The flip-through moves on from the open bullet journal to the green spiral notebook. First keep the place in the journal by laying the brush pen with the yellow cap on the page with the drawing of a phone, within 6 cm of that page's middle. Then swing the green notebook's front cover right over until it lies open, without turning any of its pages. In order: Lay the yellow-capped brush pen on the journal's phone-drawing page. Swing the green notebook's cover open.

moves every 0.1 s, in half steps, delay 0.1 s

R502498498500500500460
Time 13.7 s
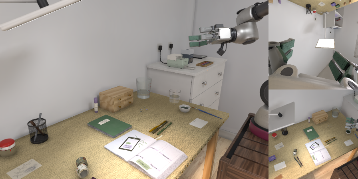C519 R564514474401508487510466406112

R496508501504498497460
R489524506507492494460
R480546514510486490500
R476564521514482487460
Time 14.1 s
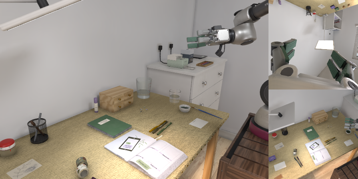C519 R562519475402512483513469406081

R470578525519478484481
R465588530523476481500
R463594530522474479500
R463598530522474477500
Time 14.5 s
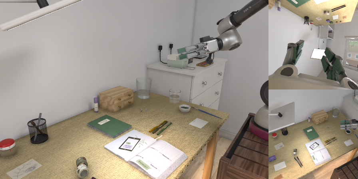C519 R555537481408526470525480405062

R465598528524472477500
R467598527524472479500
R467598527524474479500
R467600527524474479500
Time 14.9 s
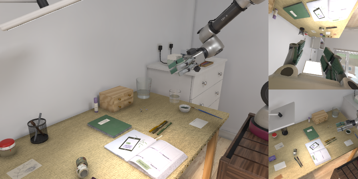C519 R548558487421544459542490410062

R469598527524474479500
R471600526522474479500
R472600524524476479500
R472602522524476479500
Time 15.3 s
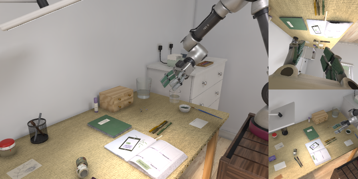C519 R542579493436561453557497418062

R475602519524474479500
R479604519524474479500
R485598515522476479500
R490588510521480481500
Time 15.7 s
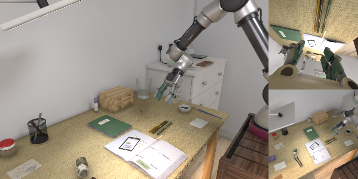C519 R537600497455576454571499430062

R495570505518484486500
R498550502514488491500
R500528500509494494500
R500510498
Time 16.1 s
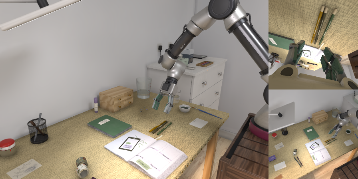C519 R536612498465583457577500437062

hold
hold
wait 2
R504494497
hold
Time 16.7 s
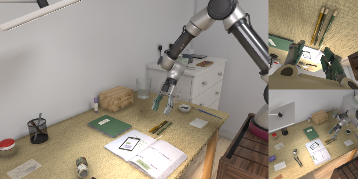C519 R536612498465584458577500436062

hold
hold
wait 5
R494508499500498500466
R486520501
